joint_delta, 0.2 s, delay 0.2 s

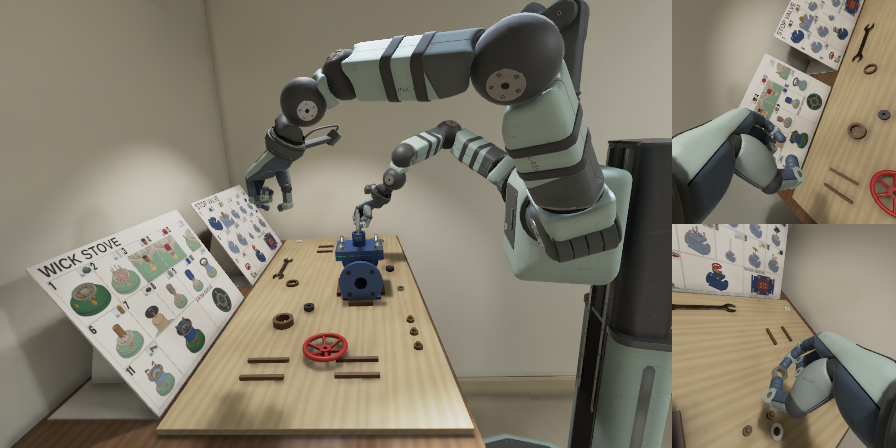R joints 130 39 57 115 71 17 30, 542 -217 132, 23 26 -94, 74 -67 0, 7, tips 15 25 90, 15 50 92, 5 38 53, -8 36 47. L joints 158 35 29 86 44 -33 -49, 557 293 298, -1 0 -100, -98 20 1, 11, tips 14 -22 91, 14 -57 92, 5 -36 62, -8 -34 55. Torso joints 673. Base. Camera 252 815 417, 33 -91 -24, -94 -32 -6

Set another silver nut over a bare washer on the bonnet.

R616376520611478396635493t500505498i501495498m500500500r500500500 L500500500500500500500501t500501500i500500500m500500500r500500500 B500500500
